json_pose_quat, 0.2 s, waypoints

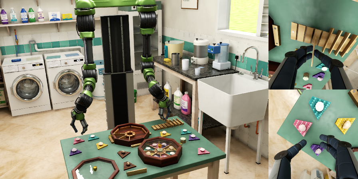R 431 -329 922, 0 0 -100, 54 84 0, 35, tips 0 -27 145, 12 25 147, -12 25 147. L 342 278 898, 11 1 -99, -34 94 -2, 0, tips 0 8 145, 12 -7 147, -12 -8 146. Base. Camera 2063 -218 1747, -93 15 -33, 17 98 -4
{"right": {"position": [0.431, -0.329, 0.922], "rotation": [0.002, -0.282, -0.960, -0.001], "gripper": 0.035, "thumb": [0.000, -0.027, 0.145], "index": [0.012, 0.025, 0.147], "middle": [-0.012, 0.025, 0.147]}, "left": {"position": [0.342, 0.278, 0.898], "rotation": [0.054, -0.175, 0.983, -0.002], "gripper": 0.000, "thumb": [0.000, 0.008, 0.145], "index": [0.012, -0.007, 0.147], "middle": [-0.012, -0.008, 0.146]}, "base": [0.000, 0.000, 0.000]}

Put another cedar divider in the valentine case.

{"right": {"position": [0.431, -0.329, 0.921], "rotation": [0.000, -0.283, -0.959, 0.000], "index": [0.012, 0.026, 0.147], "middle": [-0.012, 0.026, 0.147]}, "left": {"position": [0.365, 0.234, 0.908], "rotation": [0.089, -0.406, 0.909, -0.039], "thumb": [0.000, -0.007, 0.138], "index": [0.012, 0.004, 0.141], "middle": [-0.012, 0.003, 0.141]}}
